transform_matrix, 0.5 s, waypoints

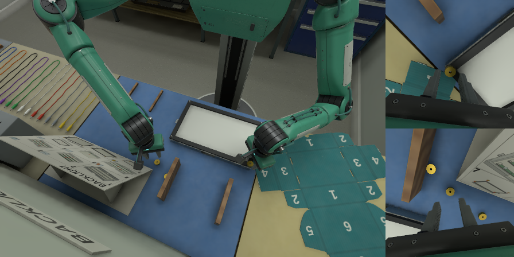R 601 -135 855, 0 1 -100, 50 -86 -1, 35. L 483 224 843, 0 -1 -100, -77 -64 1, 35. Base. Camera 793 131 1549, -44 -21 -87, -38 93 -3
right matrix: 0.864 0.504 -0.001 0.601 0.504 -0.864 0.008 -0.135 0.003 -0.008 -1.000 0.855; gripper: 0.035
left matrix: 0.638 -0.770 0.003 0.483 -0.770 -0.638 -0.014 0.224 0.012 0.007 -1.000 0.843; gripper: 0.035
base: 0.000 0.000 0.000

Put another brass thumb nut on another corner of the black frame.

right matrix: 0.869 0.494 0.001 0.600 0.494 -0.869 0.000 -0.136 0.000 0.001 -1.000 0.775
left matrix: 0.664 -0.748 0.006 0.484 -0.748 -0.664 -0.008 0.223 0.010 0.001 -1.000 0.839
